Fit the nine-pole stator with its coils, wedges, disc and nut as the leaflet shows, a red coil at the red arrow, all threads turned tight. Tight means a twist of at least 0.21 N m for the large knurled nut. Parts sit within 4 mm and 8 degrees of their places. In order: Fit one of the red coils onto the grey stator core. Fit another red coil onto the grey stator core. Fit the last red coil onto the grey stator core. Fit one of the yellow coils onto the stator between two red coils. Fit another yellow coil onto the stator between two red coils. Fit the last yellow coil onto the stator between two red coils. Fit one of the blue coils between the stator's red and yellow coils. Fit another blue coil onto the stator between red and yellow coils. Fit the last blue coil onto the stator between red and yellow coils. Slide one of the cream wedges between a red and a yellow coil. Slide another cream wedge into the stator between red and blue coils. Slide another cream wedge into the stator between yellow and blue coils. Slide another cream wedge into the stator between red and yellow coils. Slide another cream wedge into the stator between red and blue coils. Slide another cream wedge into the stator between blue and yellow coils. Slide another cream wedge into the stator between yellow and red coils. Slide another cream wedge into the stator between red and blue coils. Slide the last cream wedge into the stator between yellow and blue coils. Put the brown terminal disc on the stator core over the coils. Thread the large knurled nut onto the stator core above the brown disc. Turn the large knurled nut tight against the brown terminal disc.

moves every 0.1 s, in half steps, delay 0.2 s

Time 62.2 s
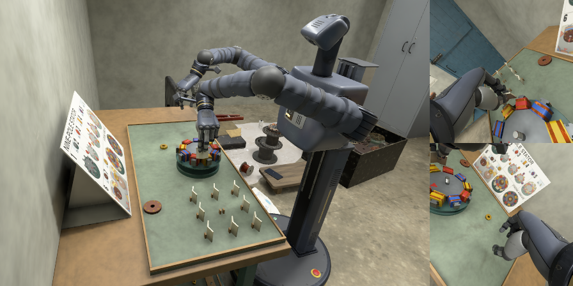C529 R478613535500600500427500431020t515522624i515572626m506544574r490540566l479539559e533572622 L499621458505596472485528595000t515460624i523449626m506448625r490458556l478458551e542554441

L500500500
hold
L500504500500502503500
L498508499501502506500e499510489
L501510498501502506500e497512487
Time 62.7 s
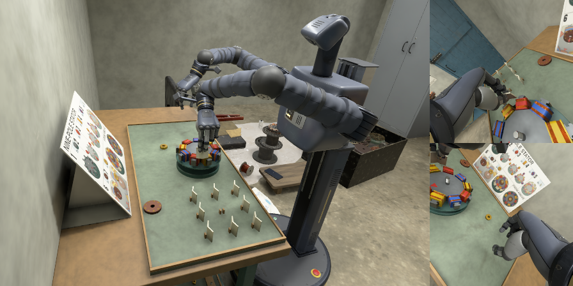C529 R478613535500600500427500431020t515522624i515572626m506544574r490540566l479539559e533572622 L499621458503596473485528595000t515460624i523449626m506448625r490458556l478458551e542553440

L501508498e496512492
L500504500
L499502502
L500502503
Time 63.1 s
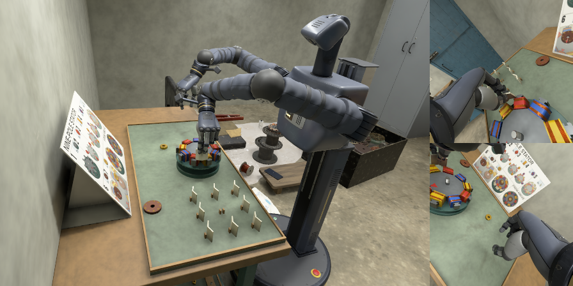C529 R478613535500600500427500431020t515522624i515572626m506544574r490540566l479539559e533572622 L498623458501596473485527595000t515460624i523449626m506448625r490458556l478458551e541556438

L502504501502500501500
L502506494512500502500e501508473
L502506488520500503500e506514448
L502504488516500503500e505512458
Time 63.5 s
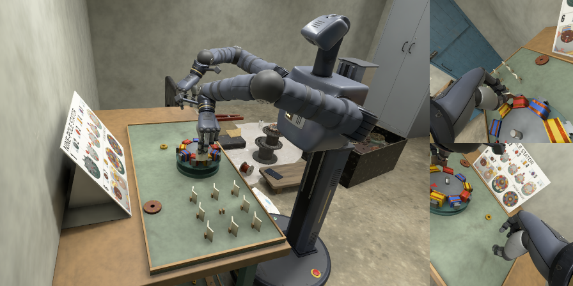C529 R478613535500600500427500431020t515522624i515572626m506544574r490540566l479539559e533572622 L498624458500597476485524596000t515460624i523449626m506448625r490458556l478458551e541557436

L501500496
hold
hold
L501506496506498502500
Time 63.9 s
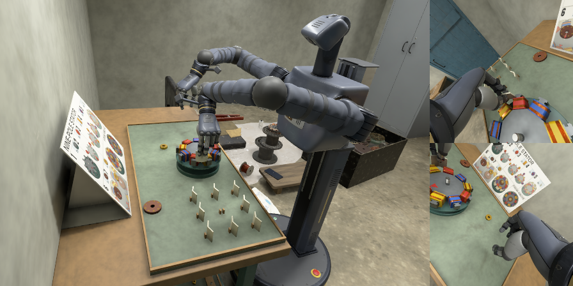C529 R478613534500600500427500431020t515522624i515572626m506544574r490540566l479539559e533572622 L499624457499599483485517597000t515460624i523449626m506448625r490458556l478458551e542558431

L502512491513498503500e508492481
L502518491513500503500e509488482
L501522496510500503500e506492489
L501520498
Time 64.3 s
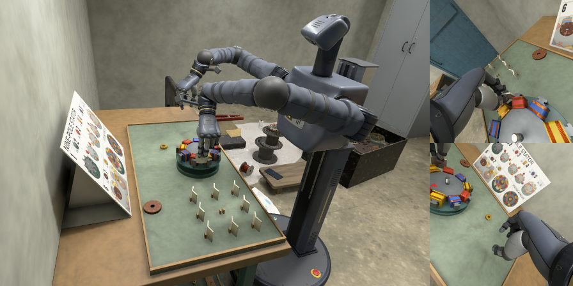C529 R478613534500600500427500431020t515522624i515572626m506544574r490540566l479539559e533572622 L499627456497599490484510598000t515460624i523449626m506448625r490458556l478458551e543557428

L500516500
L500512500
hold
L500502500
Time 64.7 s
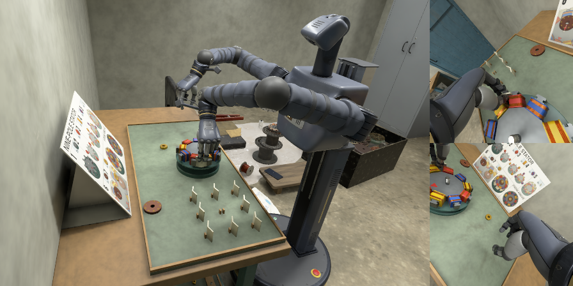C529 R478613535500600500427500431020t515522624i515572626m506544574r490540566l479539559e533572622 L499631456497600492483508598000t515460624i523449626m506448625r490458556l478458551e543558428

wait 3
L500502500t501494498i499505498m500503499
Lt500499500i500501500m500501500
Lt500501500i500498500m500498500
L500500500t500502500i500497500m500497500
L500490500t500504500i500495500m500496500
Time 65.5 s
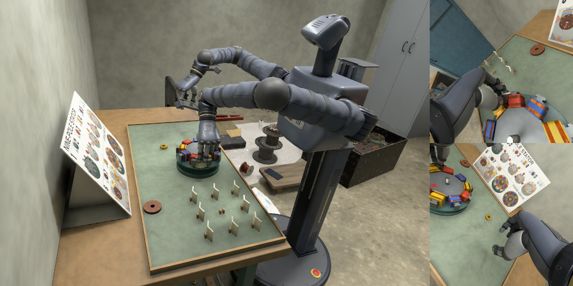C529 R478613535500600500427500431020t515522624i515572626m506544574r490540566l479539559e533572622 L499631456497600492483508598000t515461624i524448626m506448625r490458556l478458551e543558428

L501476498500502500500t500508500i500489500m500492500r500501502l500501501
L503466484501512498500t500506500i500492500r501503503l500501504
L502468466503526500500r500501506l500501503
L503482438503548500500r500500504l501501505
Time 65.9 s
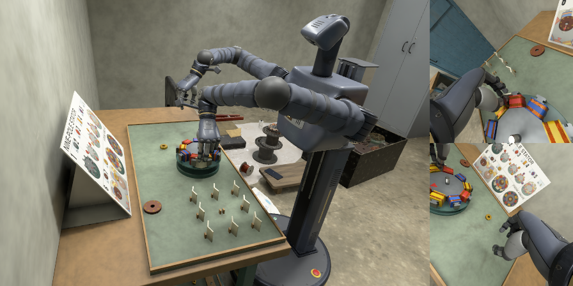C529 R478613535500600500427500431020t515522624i515572626m506544574r490540566l479539559e533572622 L499628456497600492485507599011t514467624i524440626m506441625r490459557l478459552e544555426

L504498416503568497500r500501503e559474401
L505514404504578495500r500500502l501501504e575484388
L505524401504580495500r500500502e587500382
L505534401503580497500r500500502e596520384
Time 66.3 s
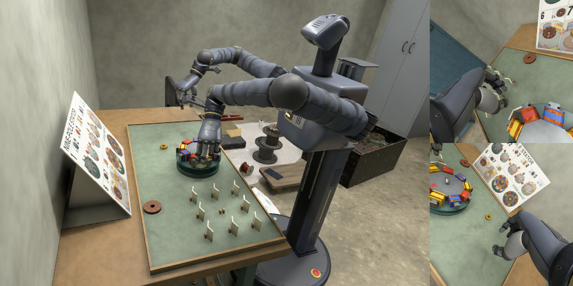C529 R478613535500600500427500431020t515522624i515572626m506544574r490540566l479539559e533572622 L499625442496600496525505597016t515469624i524438626m506438625r490460563l479460557e556550406

L505538401503580497500r500500502l500500501e602530395
L505540404501580496500e609534406
L505536411500574497500e604552419
L503528433501556498500e575552445
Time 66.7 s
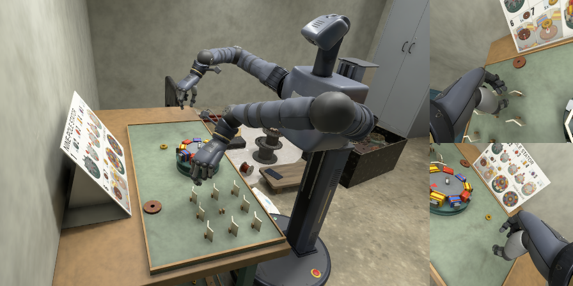C529 R478613535500600500427500431020t515522624i515572626m506544574r490540566l479539559e533572622 L500633420499600500576501565016t515469624i524438626m506438625r490460565l479461559e577556383

L501518454500534500500
L498508478500516500500
hold
L500500500
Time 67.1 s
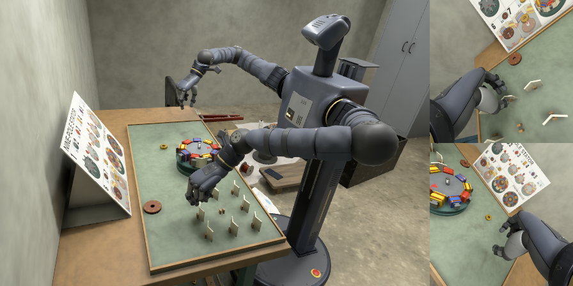C529 R478613534500600500427500431020t515522624i515572626m506544574r490540566l479539559e533572622 L500638408500600500594500534016t515469624i524438626m506438625r490460566l479461560e589563375

L500500500500500500500
L501500498
hold
L500502500t500496500i500506499m500504500
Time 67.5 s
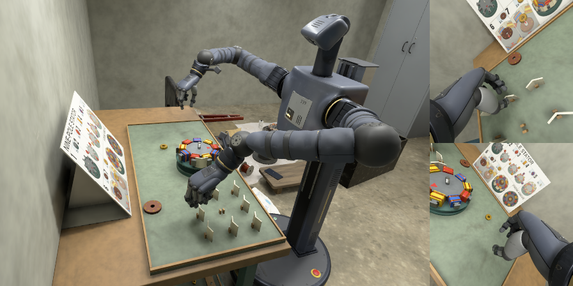C529 R478613535500600500427500431020t515522624i515572626m506544574r490540566l479539559e533572622 L500638407500600500594500533016t515469624i524438626m506438625r490460566l479461560e589563375

L500514500i500507499
L501528498t500496500i500506500m500504500
L503528497t500496500i500505500m500505500
L501518498t500496500i500505500
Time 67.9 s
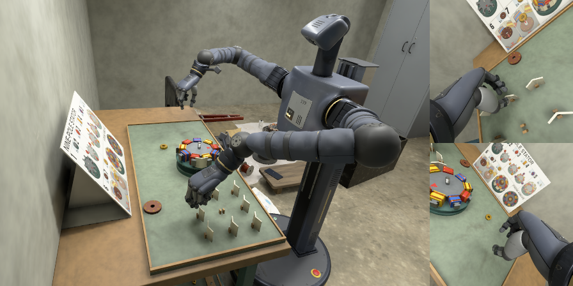C529 R478613535500600500427500431020t515522624i515572626m506544574r490540566l479539559e533572622 L500640407500600500594500533008t515465624i524443625m506442625r490460566l479461560e588565375

L500508500t500496500i500505500m500505500
L500502500t500496500m500505500
Lt500499500m501500500
Lt501494498i499504498m500501498r500500499l500500499
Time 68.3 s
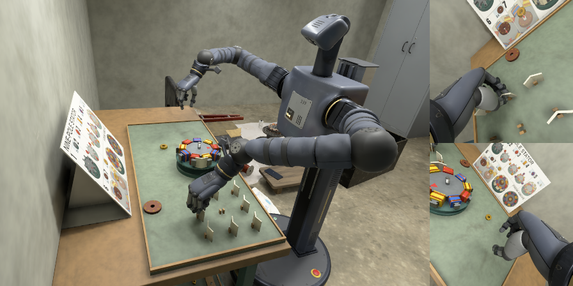C529 R478613535500600500427500431020t515522624i515572626m506544574r490540566l479539559e533571622 L500644407500600500594500533000t515462624i524448626m506447625r490460566l479461560e588566375

Lt502489496i498506497m500504497r500500497l501500497
L500498500t502486495i498507497m499506497
L500488500r500500497l501499497
L499470502i498508497m499506497r500500497l501500497
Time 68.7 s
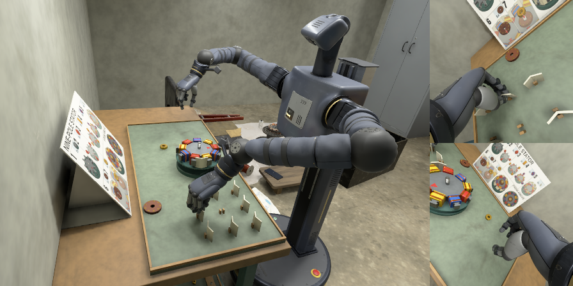C529 R478613535500600500427500431020t515522624i515572626m506544574r490540566l479539559e533572622 L500644407500600500594500533000t515460624i524449625m506447625r490460564l479461558e588566375

L497444510499496502500l500500498
L494424526499492504500r500500497l500500498e494462513
L487418551497482507500e474450526
L481422575495472509500r500499497l500499498e446450541
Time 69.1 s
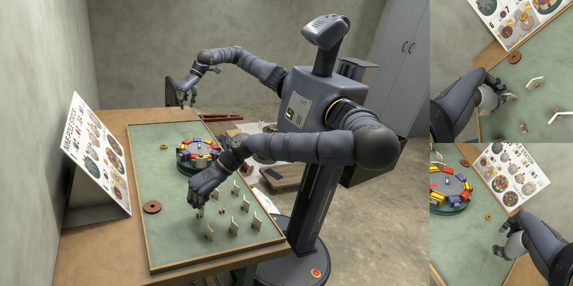C529 R478613534500600500427500431020t515522624i515572626m506544574r490540566l479539559e533572622 L500635408499600500594501535000t515460624i525449625m506448625r490460560l479460555e588561376

L476444591494466511500e421454560
L474468597491464511500e404466574
L472488598491464511500i497507497r500499499l500499498e396476591
L471498600491464511500e397486602
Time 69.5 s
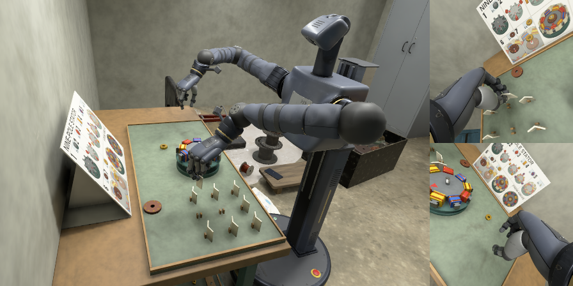C529 R478613535500600500427500431020t515522624i515572626m506544574r490540566l479539559e533572622 L496621425492600495584509554000t515460624i525449625m506448625r490460557l478459553e573552388

L473502601488462511500e400494618
L474502600488462511500r499498499e411504623
L474502590490466510500e427514616
L477502576491472505500e446516603
